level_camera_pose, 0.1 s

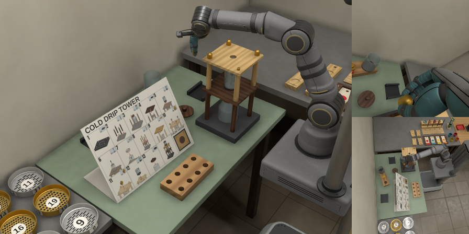R 64 857 1437, 0 100 0, -5 0 100, 13, tips 13 25 104, 20 51 105, 5 52 105. Base. Camera 1237, 0 63 77, 100 1 0
R516714609500600500495500600013t500500500i500500500m500500500 B500500500

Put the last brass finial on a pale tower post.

R526712606500600500514500599000t501512497i499495498m499494497
